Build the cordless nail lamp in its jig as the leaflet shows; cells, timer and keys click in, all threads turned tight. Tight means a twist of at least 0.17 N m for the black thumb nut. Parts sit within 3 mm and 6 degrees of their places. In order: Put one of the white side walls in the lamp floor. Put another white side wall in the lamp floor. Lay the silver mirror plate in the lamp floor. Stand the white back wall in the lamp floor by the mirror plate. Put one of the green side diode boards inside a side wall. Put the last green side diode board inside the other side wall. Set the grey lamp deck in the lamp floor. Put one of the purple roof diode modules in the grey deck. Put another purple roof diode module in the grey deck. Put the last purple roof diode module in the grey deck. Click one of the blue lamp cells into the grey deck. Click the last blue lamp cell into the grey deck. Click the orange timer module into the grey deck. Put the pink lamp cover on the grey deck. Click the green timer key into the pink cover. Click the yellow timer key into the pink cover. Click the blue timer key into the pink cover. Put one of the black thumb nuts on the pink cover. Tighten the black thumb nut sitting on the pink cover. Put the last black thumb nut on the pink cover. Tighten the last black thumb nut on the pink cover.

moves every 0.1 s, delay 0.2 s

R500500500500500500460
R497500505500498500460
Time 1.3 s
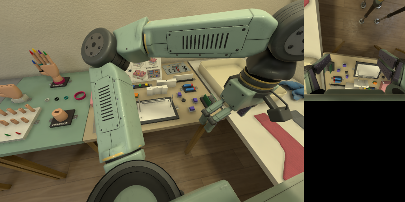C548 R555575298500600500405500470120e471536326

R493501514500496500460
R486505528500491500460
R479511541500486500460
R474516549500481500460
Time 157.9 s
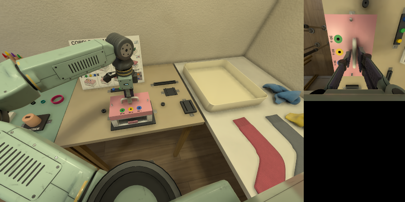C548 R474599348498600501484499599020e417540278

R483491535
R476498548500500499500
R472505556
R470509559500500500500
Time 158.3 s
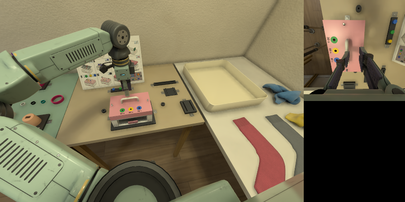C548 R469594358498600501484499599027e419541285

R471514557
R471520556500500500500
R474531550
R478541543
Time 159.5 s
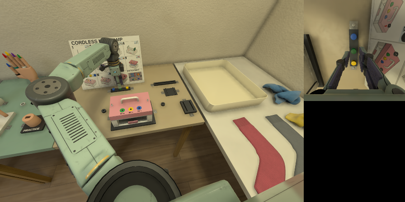C548 R449622398500600500484500599027e430560309

hold
R500506499
R500512498e497510499
R500515498
R500511500
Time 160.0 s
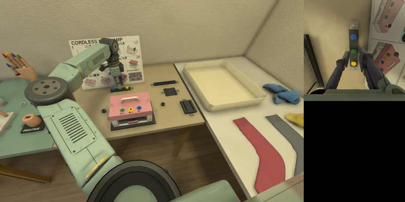C548 R449624398500600500484500599027e429562309

R500506500
hold
hold
R500500500500500499473
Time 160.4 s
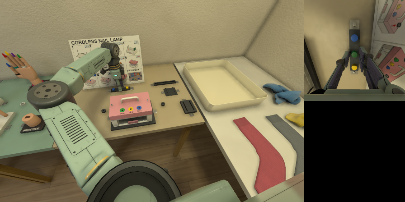C548 R449627397500600500484500599027e429563309

hold
R500500500500500500500
hold
hold
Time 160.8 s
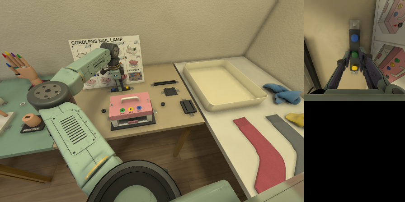C548 R449627397500600500484500599017e429563309

hold
hold
hold
hold
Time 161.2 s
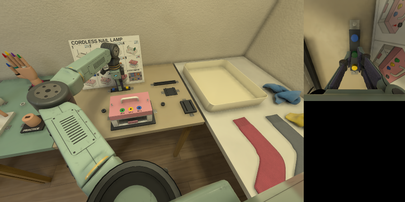C548 R449627397500600500484500599015e429563309

hold
R500490500
R500478499
R501462495
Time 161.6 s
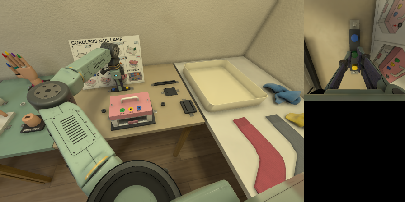C548 R449627397500600500484500599015e429563309

R503453489
R506448479
R509449469
R512458458
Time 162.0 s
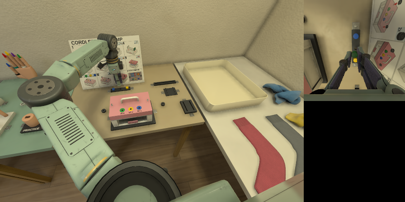C548 R450611394500600501484499599015e428553305

R514468450
R515478445
R516485443
R517490440e484491458
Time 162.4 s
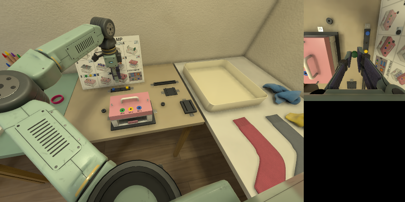C548 R455595377499600501484499599015e421543290

R517493440e485494458
R516499441
R516505443
R513515454
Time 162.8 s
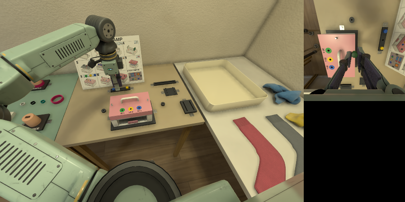C548 R461591353499600501484499599015e415540272

R509522468
R506524482
R503518493
R501510499
